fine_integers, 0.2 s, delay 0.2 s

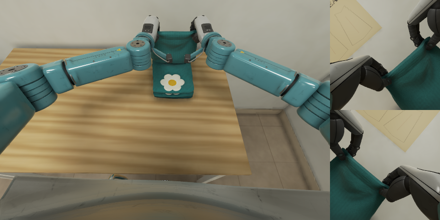R 690 -85 1034, 67 14 -73, 72 11 68, 2, tips 17 42 122, 22 59 125, 4 59 125. L 681 66 1035, 68 -6 -73, -73 2 -68, 2, tips 18 -42 123, 21 -59 126, 3 -57 126. Base. Camera 117 3 1402, 51 2 -86, 5 -100 0
68971,-8467,103355,16609,19599,8011,196,1683,4226,12182,2171,5911,12540,367,5933,12512,68136,6632,103483,-17596,18311,-7569,177,1752,-4167,12287,2136,-5939,12649,333,-5749,12552,0,0,0

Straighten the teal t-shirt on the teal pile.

66126,-8581,100671,16356,19353,8277,0,2058,7391,10384,1970,3314,11287,461,4603,11845,65293,6557,100800,-17329,18072,-7813,0,2069,-7593,10365,1888,-2935,11154,478,-4418,11846,0,-1,0
